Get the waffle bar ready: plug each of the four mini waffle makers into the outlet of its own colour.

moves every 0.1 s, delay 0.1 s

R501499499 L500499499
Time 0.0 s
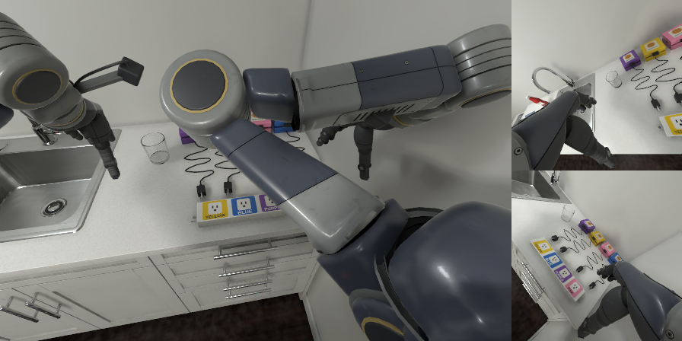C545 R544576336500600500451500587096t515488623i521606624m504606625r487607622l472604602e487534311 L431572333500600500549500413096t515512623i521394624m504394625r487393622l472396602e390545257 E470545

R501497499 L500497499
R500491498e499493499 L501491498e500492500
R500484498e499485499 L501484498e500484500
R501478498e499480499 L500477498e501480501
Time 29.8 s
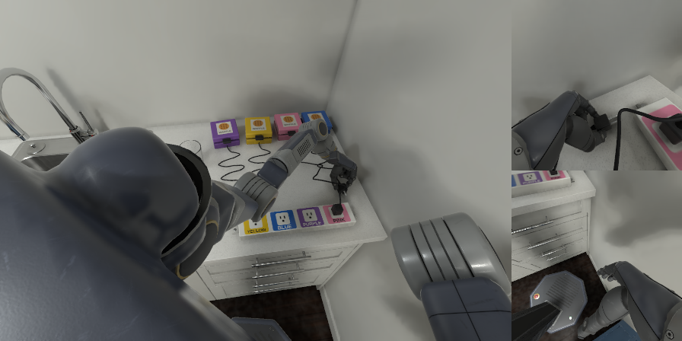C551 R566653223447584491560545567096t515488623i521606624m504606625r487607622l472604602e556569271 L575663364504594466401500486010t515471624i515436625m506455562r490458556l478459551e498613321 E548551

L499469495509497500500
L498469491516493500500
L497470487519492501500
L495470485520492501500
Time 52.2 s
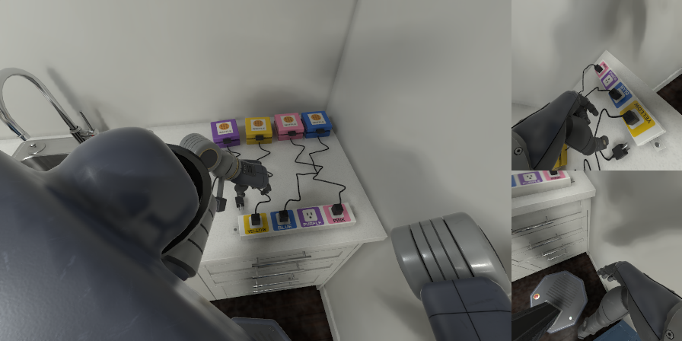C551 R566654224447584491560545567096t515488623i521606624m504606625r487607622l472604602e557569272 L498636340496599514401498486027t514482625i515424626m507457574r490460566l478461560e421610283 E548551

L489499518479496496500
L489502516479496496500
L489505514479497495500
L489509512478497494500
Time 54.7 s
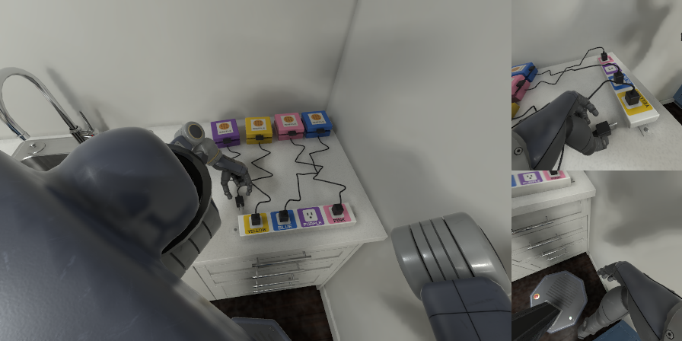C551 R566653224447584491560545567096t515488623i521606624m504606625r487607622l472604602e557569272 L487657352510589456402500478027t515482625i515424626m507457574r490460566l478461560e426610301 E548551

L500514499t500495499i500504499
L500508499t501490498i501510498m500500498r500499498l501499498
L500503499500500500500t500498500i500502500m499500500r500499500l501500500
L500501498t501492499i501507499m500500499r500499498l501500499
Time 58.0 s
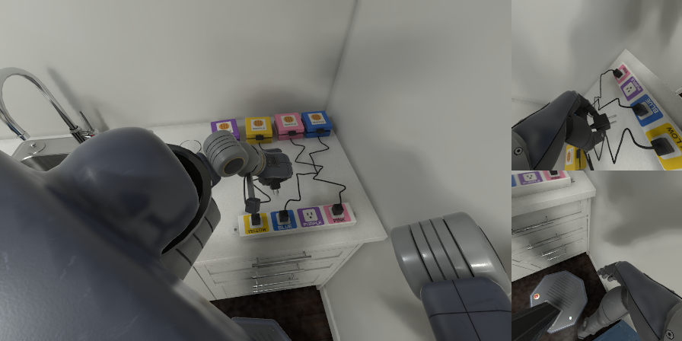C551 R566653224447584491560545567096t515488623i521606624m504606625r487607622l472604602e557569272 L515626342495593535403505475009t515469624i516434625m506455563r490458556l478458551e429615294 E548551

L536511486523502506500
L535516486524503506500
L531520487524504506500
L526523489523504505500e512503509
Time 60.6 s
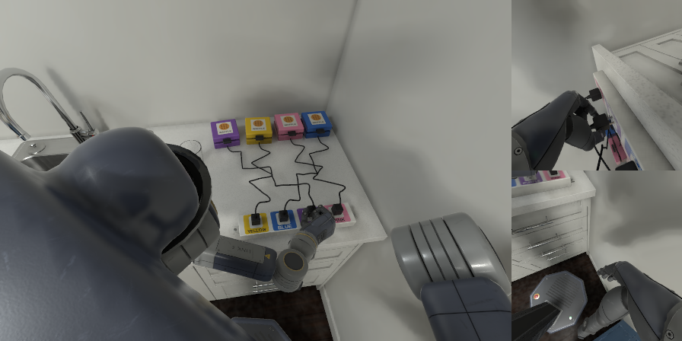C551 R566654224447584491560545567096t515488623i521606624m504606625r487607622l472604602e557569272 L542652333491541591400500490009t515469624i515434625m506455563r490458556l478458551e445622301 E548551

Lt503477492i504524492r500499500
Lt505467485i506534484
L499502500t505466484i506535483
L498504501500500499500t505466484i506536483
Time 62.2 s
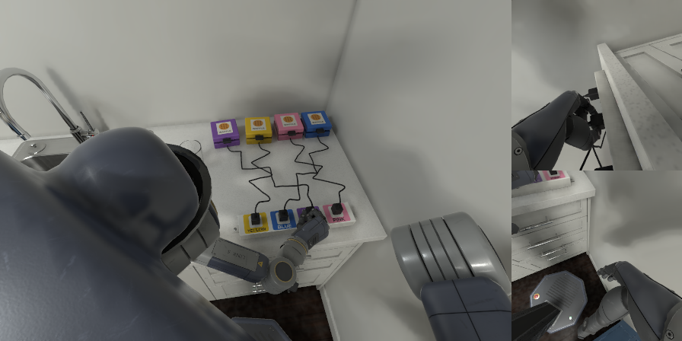C551 R566653224447584491560544567096t515488623i521606624m504606625r487607622l472604602e556569273 L540656334498538593402517491005t508462621i514429626m506455563r490457556l478458551e442620305 E548551

L500498502497499513500
L502495502497500513500
L502495501498500509500
L500496501t505468485i507538484
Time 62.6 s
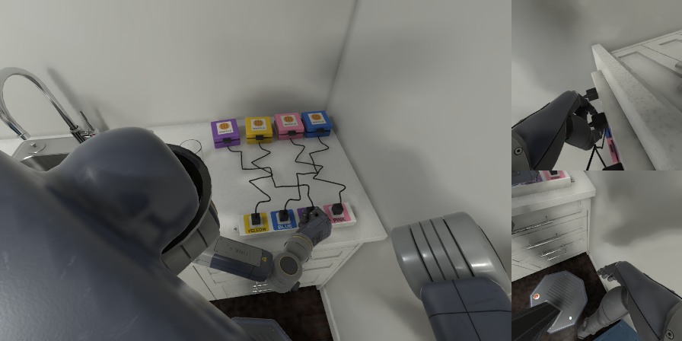C551 R566653224447584491560545567096t515488623i521606624m504606625r487607622l472604602e557569272 L541655334493540591401504491007t513465623i515431625m506455563r490457556l478458551e444621303 E548551

Lt503467484i506536484
L499498500
Lt502466483
L499499499500500500500
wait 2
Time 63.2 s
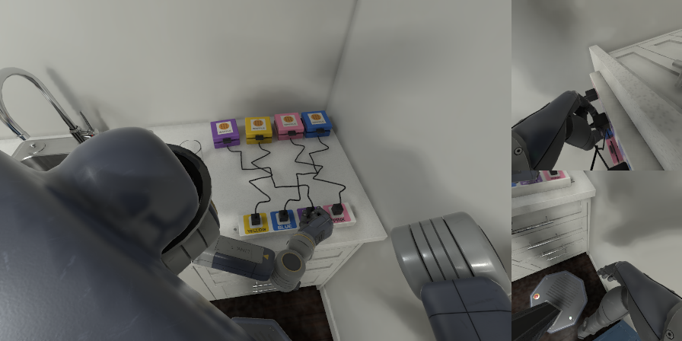C551 R566653224447584491560545567096t515488623i521606624m504606625r487607622l472604602e556569272 L541654333492541591400501491008t515466623i515432625m506455563r490457556l478458551e444622302 E548551

hold
Lt500469485i505533486
Lt500485495i502516496
Lt500501500i500499500
Lt500502500i500498500
Lt500503500i500497500
Lt500503500i500497500
Lt500510500i500495499m500501504r500501502l500501501
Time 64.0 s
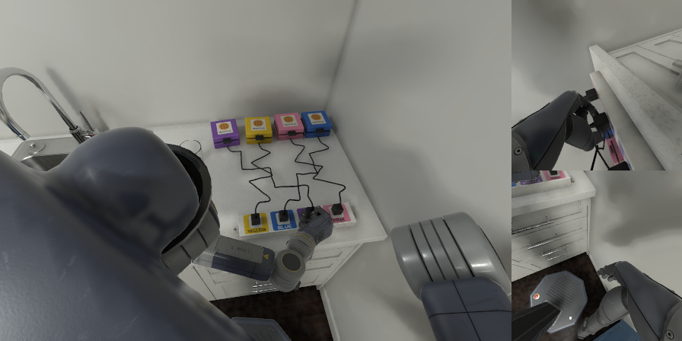C551 R566653224447584491560545567096t515488623i521606624m504606625r487607622l472604602e556569272 L541654333492541591400501491012t515469623i516429626m506455563r490457556l478458551e444622302 E548551

Lt500509501i500496500m500502507r500500504l501502505
Li499500500m500502507r500501504l500502504
Li499502500m500500506r500502506l501502504
Lt500503500i499501500m500500505r500502505l501501504
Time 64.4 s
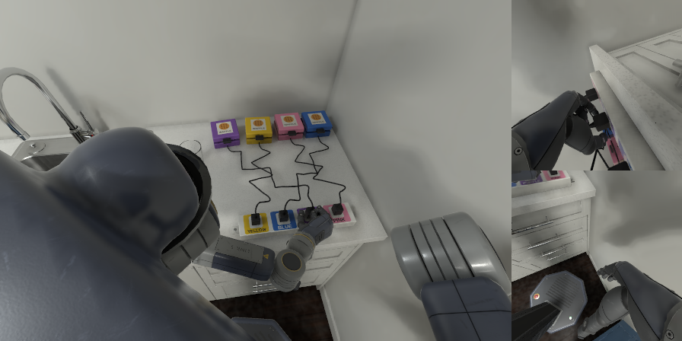C551 R566653224447584491560545567096t515488623i521606624m504606625r487607622l472604602e557569272 L541654333492541591400501491021t515477624i516425625m506457568r490458559l478460553e444622302 E548551

L500496494t500508500i500494500r500500503l501500504
L501491487501499501500r500500502
L502483479r500500502l500500502
L502476472500500500500
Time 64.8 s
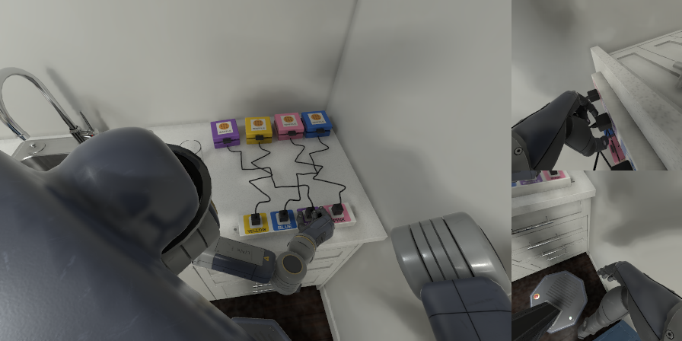C551 R566653224447584491560545567096t515488623i521606624m504606625r487607622l472604602e557569272 L542652331491540591400500490030t515484624i515422626m506457574r490459564l479461558e445623301 E548551

L502470472i500499500
L502466475
L502464480
L501464484
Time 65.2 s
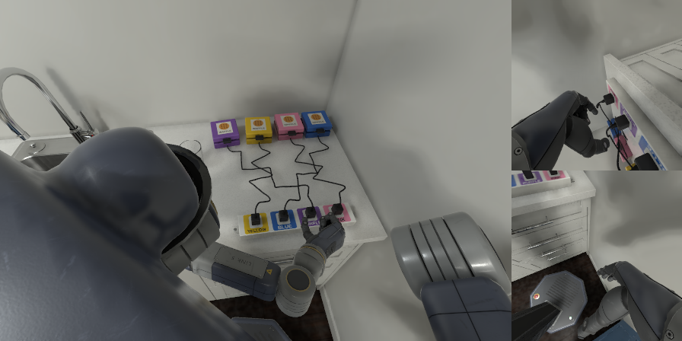C551 R566653224447584491560545567096t515488623i521606624m504606625r487607622l472604602e556569272 L543640320491541591400500491033t515486624i515420625m506457574r490459566l478461560e449625298 E548551

L500471488
L500480492e510505496
L500489496
hold
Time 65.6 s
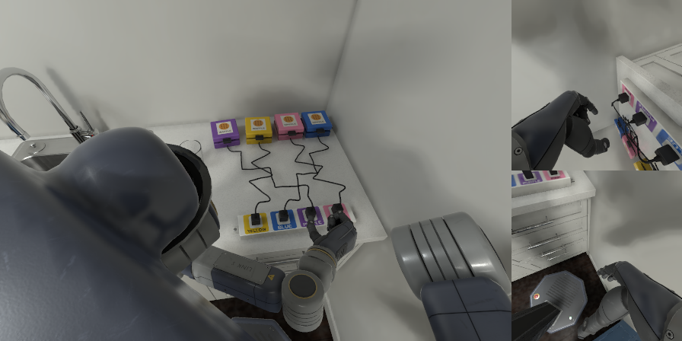C551 R566653224447584491560545567096t515488623i521606624m504606625r487607622l472604602e556569272 L543627315491541591400500491033t515486624i515420625m506457574r490459566l478461560e454628295 E548551

hold
hold
hold
hold
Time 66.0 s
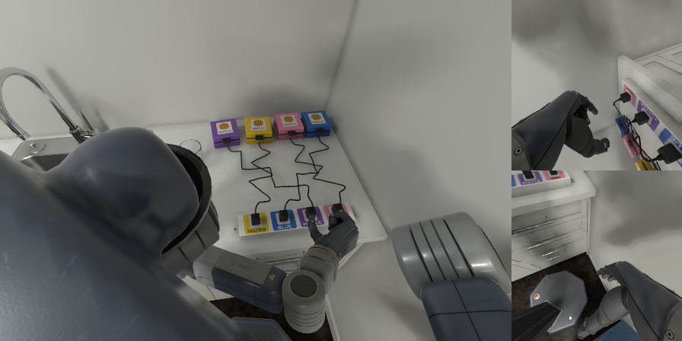C551 R566653224447584491560545567096t515488623i521606624m504606625r487607622l472604602e556569272 L543626314491541591400500490033t515486624i515420625m506457574r490459566l478461560e454628294 E548551

hold
hold
hold
hold
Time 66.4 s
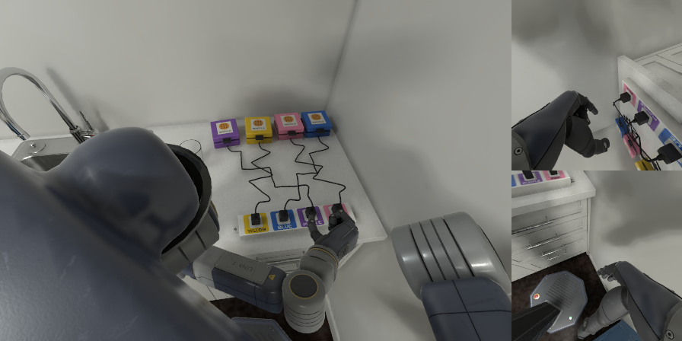C551 R566653224447584491560545567096t515488623i521606624m504606625r487607622l472604602e556569272 L543626315491541591400500490033t515486624i515420625m506457574r490459566l478461560e454628294 E548551

done
